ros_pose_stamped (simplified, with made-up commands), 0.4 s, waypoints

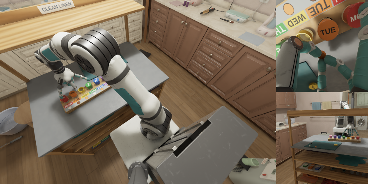R 593 279 90, 0 3 -100, 97 24 0, 11, tips 0 -16 133, 97 -31 141, 8 10 133, -7 10 134, -99 -32 140. Base. Camera -2 149 676, 43 -30 -85, -58 -82 0
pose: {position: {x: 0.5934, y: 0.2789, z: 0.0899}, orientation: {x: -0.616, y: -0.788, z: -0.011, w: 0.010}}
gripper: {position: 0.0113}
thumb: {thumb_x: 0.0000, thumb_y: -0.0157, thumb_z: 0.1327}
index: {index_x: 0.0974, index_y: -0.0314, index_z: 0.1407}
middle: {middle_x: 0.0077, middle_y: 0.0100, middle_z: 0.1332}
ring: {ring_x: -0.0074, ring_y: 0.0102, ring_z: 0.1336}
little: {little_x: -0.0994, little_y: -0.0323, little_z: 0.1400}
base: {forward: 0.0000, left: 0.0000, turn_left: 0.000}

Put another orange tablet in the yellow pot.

pose: {position: {x: 0.5601, y: 0.2508, z: 0.0762}, orientation: {x: -0.679, y: -0.734, z: -0.002, w: 0.004}}
gripper: {position: 0.0000}
thumb: {thumb_x: 0.0000, thumb_y: -0.0123, thumb_z: 0.1306}
index: {index_x: 0.0973, index_y: -0.0312, index_z: 0.1407}
middle: {middle_x: 0.0055, middle_y: 0.0074, middle_z: 0.1311}
ring: {ring_x: -0.0044, ring_y: 0.0072, ring_z: 0.1307}
little: {little_x: -0.0981, little_y: -0.0318, little_z: 0.1407}
